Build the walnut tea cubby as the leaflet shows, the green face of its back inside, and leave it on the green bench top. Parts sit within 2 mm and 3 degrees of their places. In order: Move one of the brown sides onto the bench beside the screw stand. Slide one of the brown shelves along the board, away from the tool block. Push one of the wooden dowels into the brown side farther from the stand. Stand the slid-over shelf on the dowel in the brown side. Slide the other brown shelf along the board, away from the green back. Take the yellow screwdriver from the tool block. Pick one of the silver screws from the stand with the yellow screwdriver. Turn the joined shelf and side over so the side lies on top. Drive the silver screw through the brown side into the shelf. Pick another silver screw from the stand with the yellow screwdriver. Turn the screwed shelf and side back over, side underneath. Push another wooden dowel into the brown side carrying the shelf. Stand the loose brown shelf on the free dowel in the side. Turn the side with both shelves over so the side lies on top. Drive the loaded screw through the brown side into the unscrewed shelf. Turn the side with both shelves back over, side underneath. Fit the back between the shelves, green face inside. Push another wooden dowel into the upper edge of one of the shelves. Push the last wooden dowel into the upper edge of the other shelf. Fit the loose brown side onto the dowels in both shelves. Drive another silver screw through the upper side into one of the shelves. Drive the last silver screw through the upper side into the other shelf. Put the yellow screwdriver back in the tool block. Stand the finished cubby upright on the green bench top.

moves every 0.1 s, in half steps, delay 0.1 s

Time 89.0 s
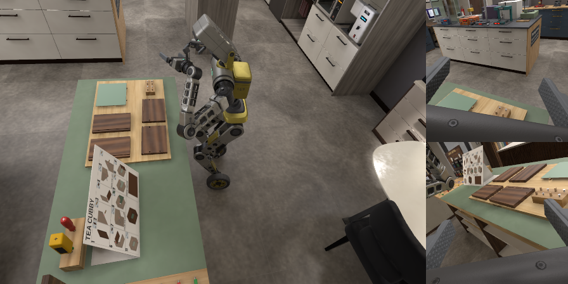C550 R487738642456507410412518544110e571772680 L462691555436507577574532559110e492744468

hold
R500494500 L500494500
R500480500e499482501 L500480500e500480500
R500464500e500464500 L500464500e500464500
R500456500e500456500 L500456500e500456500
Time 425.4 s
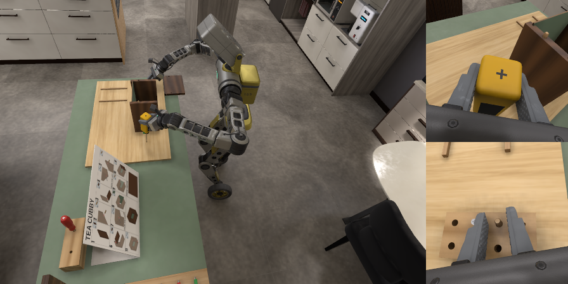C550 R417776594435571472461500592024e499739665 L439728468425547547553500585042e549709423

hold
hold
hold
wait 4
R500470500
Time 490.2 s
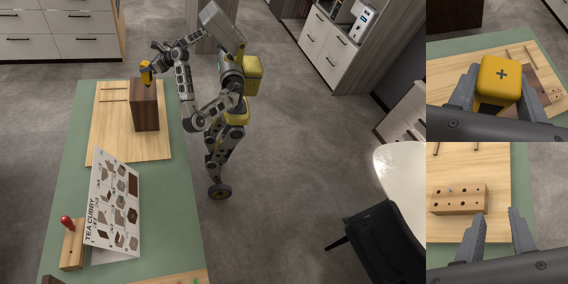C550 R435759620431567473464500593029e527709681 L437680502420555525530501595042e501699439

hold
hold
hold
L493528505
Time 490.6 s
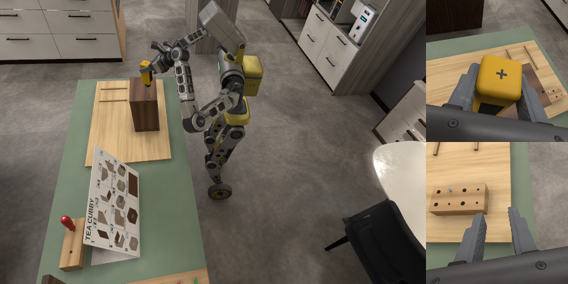C550 R435759620431567473464500593029e527709681 L437680502420555525530501595042e501699439

L493530505
hold
L492530503
R497502500500500500500
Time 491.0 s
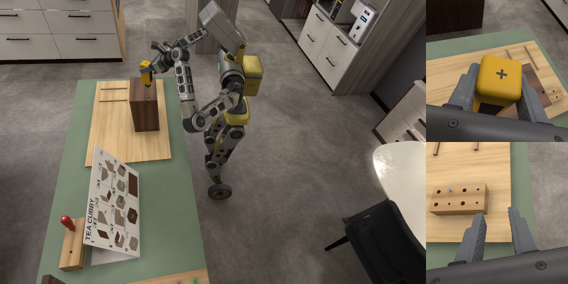C550 R435759620431567473464500593029e527709681 L437680502420555524529501596042e501699439

hold
hold
hold
hold
hold
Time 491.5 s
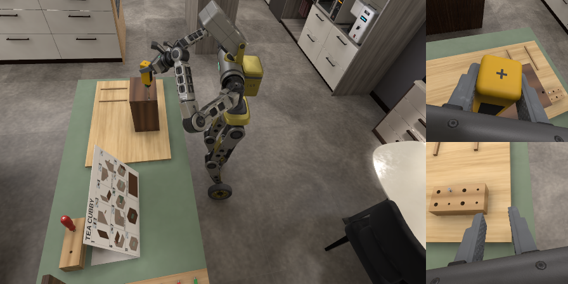C550 R435759620431567473464500593029e527709681 L437680502420555524529500596042e501699439

hold
hold
hold
hold
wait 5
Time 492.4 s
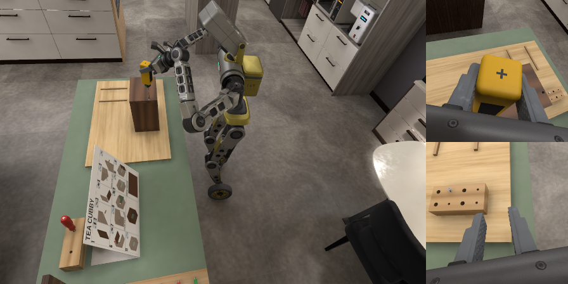C550 R435759620431567473464500593029e527709681 L437680502420555524529500596042e501699439

hold
hold
hold
hold
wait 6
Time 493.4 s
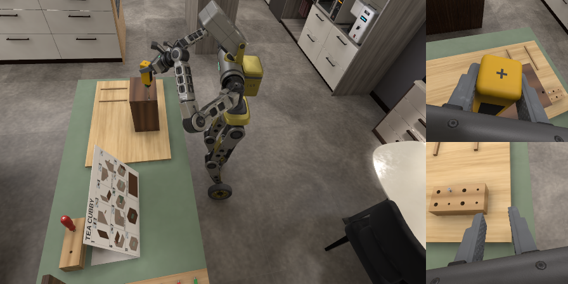C550 R435759620431567473464500593029e527709681 L437680502420555524529500596042e501699439

hold
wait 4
L494514503
L497500503
L499488501
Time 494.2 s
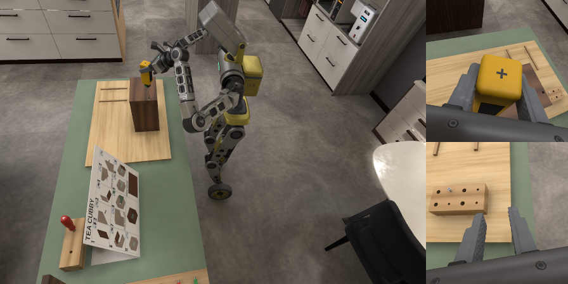C550 R435759620431567473464500593029e527709681 L437680502421555525531501595042e500699440

L501474501
L503456506
L499448516
L494462551500504500500
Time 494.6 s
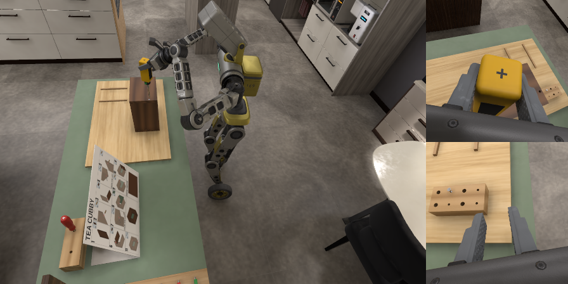C550 R435759620431567473464500593029e527709681 L437673503422557526532500595042e497693443

R500502500 L490482588501508501500
L486492607500510503500
L487496610499510501500
L488498608500510500500
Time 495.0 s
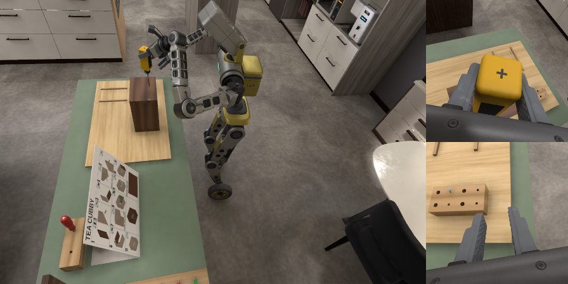C550 R435759620431567473464500593029e527709681 L435670519423557530536500593042e489689453

L488498608501510501500
L488498608501510501500
L488498608500510500500
L488498608500510500500
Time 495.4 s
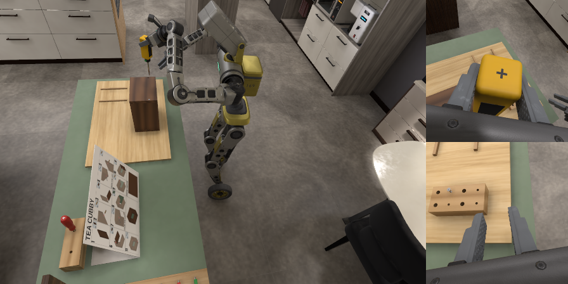C550 R435759620431567473464500593029e527709681 L431670542426557535543500590042e481685469

L488498608501510501500
L488498608501510501500
L488500608501510501500
L485514603500510503500
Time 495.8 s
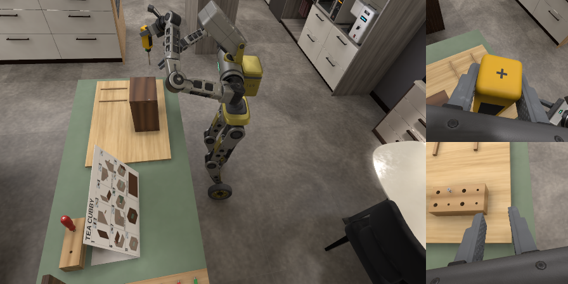C550 R435759620431567473464500593029e527709681 L428670569429557542550500586042e477680491

L483532593500510503500
L478560569500508500500
L476584544501506499500
L475600521500506500500
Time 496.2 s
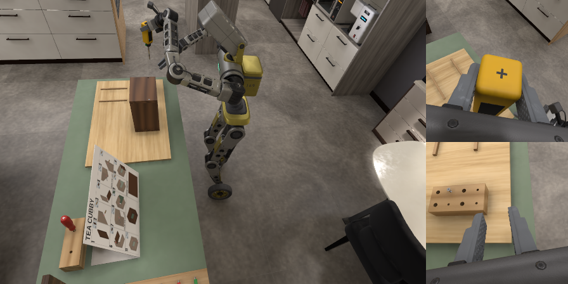C550 R435759620431567473464500593029e527709681 L424677586431556545555501583042e476683501

L476604508
L476604503500504500500
L479604502
L485606502500502500500
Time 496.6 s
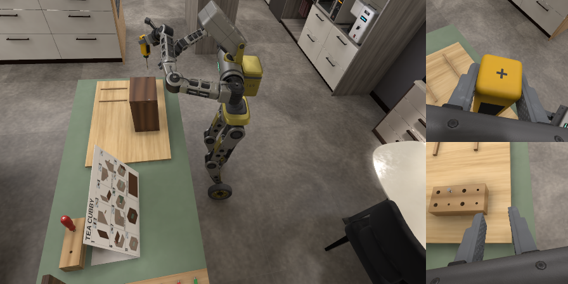C550 R435759620431567473464500593029e527709681 L419699590433556548558501581042e474696499

L490602502500502500500
L497584500
L500562500
L503532500
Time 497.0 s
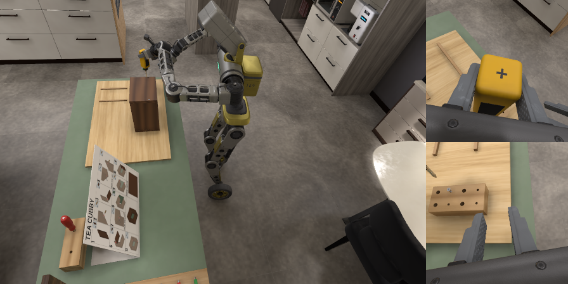C550 R435759620431567473464500593029e527709681 L416722590433556549559501580042e474710497

L501510499
hold
hold
L500504500
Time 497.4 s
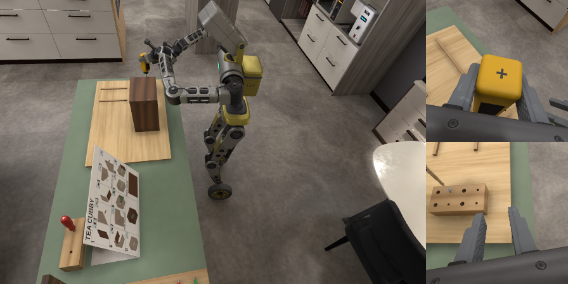C550 R435759620431567473464500593029e527709681 L416725590433556549559501580042e474711496

L500510500
L500512500
L500510500
L500506500
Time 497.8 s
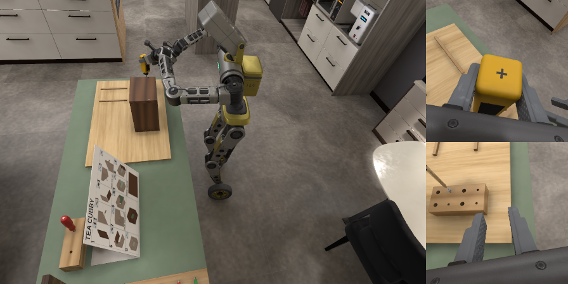C550 R435759620431567473464500593029e527709681 L416728590433556549559500581042e474712496

L500502500
hold
hold
L501502501
L501504501
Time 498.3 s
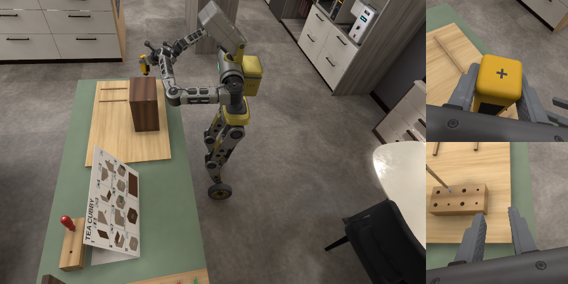C550 R435759620431567473464500593029e527709681 L416728590433556549559501581042e474713496

L501506501
L503508500
L501508499
L500510500
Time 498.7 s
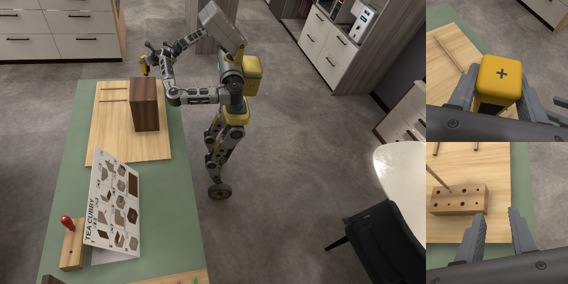C550 R435759620431567473464500593029e527709681 L417729591433556549559501580042e474713496

hold
hold
hold
hold
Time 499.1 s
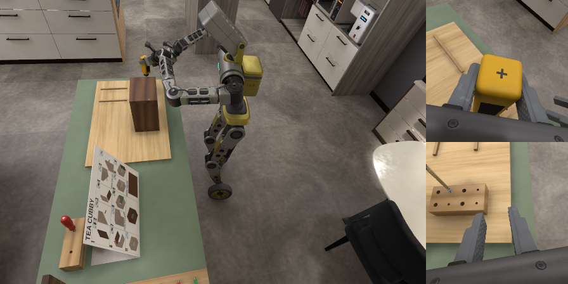C550 R435759620431567473464500593029e527709681 L417730591433556549559501581042e475714496

hold
hold
hold
hold
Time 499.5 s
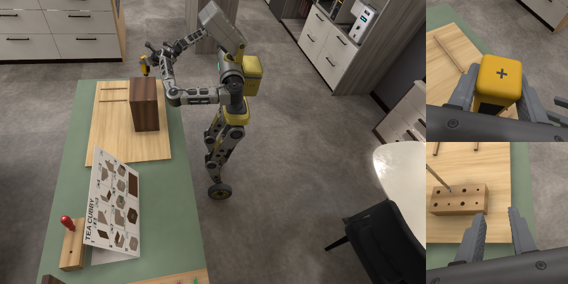C550 R435759620431567473464500593029e527709681 L416730591433556549559501581042e475714496

hold
L500492500
L500478500
L500464500
